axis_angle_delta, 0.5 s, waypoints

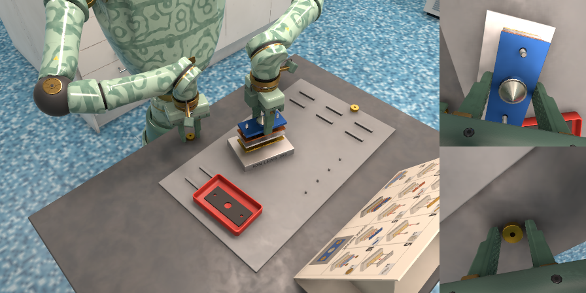R 364 -119 898, 0 1 -100, -20 -98 0, 32. L 513 16 994, 2 0 -100, 99 -15 2, 50. Base. Camera 1038 -434 1668, -57 35 -74, 54 84 -2

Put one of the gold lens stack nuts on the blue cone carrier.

right position: 0.0 0.0 0.6; rotation: 0.27 -0.02 -0.96 0.3; gripper: 1.9
left position: 0.0 0.0 0.3; rotation: 0.88 -0.47 -0.03 0.1; gripper: 6.5
base: 0.0 -0.1 0.0
